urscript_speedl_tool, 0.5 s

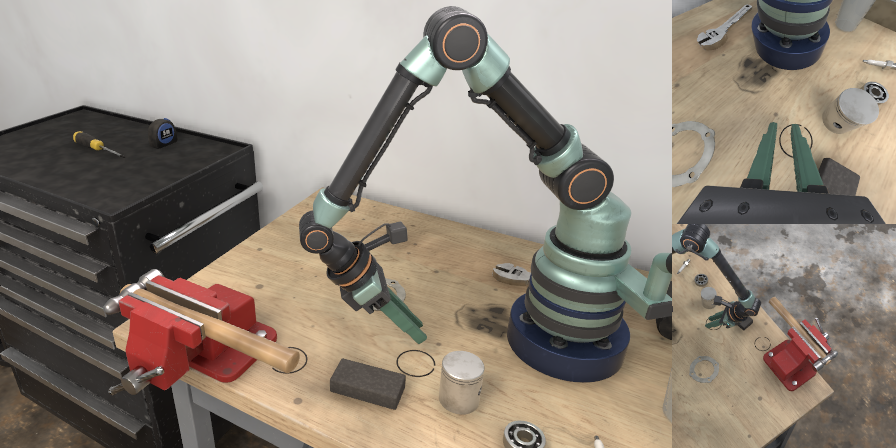R 118 570 698, 64 77 5, 8 0 -100, 20. Camera 618, 0 48 87, 100 1 0

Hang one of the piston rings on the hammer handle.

speedl(in_tool([-0.044, -0.009, 0.043, -0.03, 0.00, 0.04]), a=5)
rq_move(192)
